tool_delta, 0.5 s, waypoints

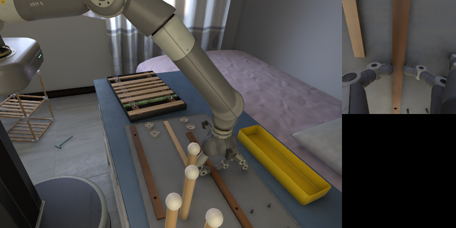R 190 571 484, 5 100 1, 94 -5 33, 18, tips 0 -24 158, 30 111 168, 0 17 161, -30 110 168. Base. Camera 1366, 4 57 82, 100 -7 0

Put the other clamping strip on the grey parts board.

R500500500500500499510t500495500i500502498m500507500r500502498 B500500500
